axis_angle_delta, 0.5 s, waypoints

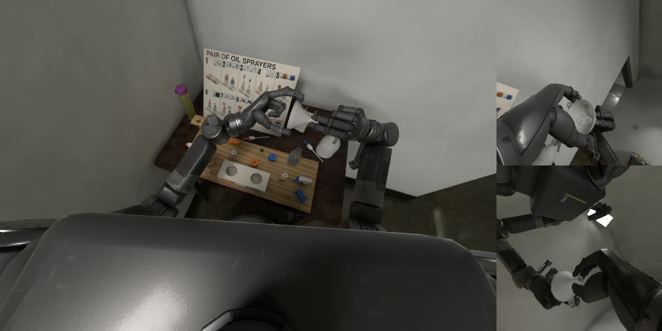R 357 -150 1092, 33 94 0, -67 23 71, 9, tips 14 36 123, 24 60 125, 6 60 125, -10 41 57, -22 41 52. L 375 -93 1094, -32 -95 0, -82 27 -50, 77, tips 14 -1 124, 23 -93 126, 7 -93 126, -10 -41 63, -22 -39 57. Base. Head 4 64. Camera 56 3 1428, 44 3 -90, 6 -100 0

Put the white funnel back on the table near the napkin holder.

right position: -0.3 -1.0 0.0; rotation: 0.24 0.71 -0.66 0.7; gripper: 0.0; thumb: 0.2 1.2 -0.4; index: -0.1 -0.6 -0.2; middle: -0.1 -0.7 -0.3; ring: -0.1 0.2 -0.2; little: 0.0 0.1 0.0
left position: 0.4 0.6 0.0; rotation: 0.94 -0.33 0.01 0.1; gripper: 8.7; thumb: 0.0 0.5 0.0; index: 0.0 -0.4 0.0; middle: 0.0 -0.5 0.0; ring: 0.0 0.1 0.3; little: 0.0 0.0 0.2
base: 0.0 0.0 0.0
